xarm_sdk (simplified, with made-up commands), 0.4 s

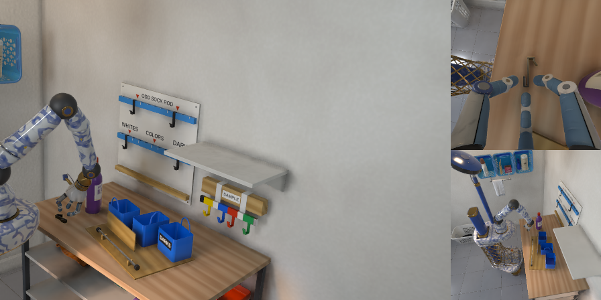R 380 45 864, -15 49 -86, 91 -28 -32, 30, tips 0 -23 147, 20 12 147, -20 12 147. Base. Camera -629 -1523 1759, 77 57 -30, 62 -78 11
arm.set_servo_cartesian([380.1, 44.8, 864.3, -159.7, -23.6, 64.3])
arm.set_gripper_position(182)
arm.move_thumb(0.0, -23.3, 146.9)
arm.move_index(20.4, 11.8, 146.9)
arm.move_middle(-19.8, 11.6, 146.8)
base.move(0.0, 0.0, 0.0)

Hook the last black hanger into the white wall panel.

arm.set_servo_cartesian([381.3, 24.5, 856.0, -135.7, -17.6, 28.7])
arm.set_gripper_position(185)
arm.move_index(20.7, 11.8, 146.8)
arm.move_middle(-20.9, 11.7, 146.5)
base.move(-0.1, -0.1, 0.0)
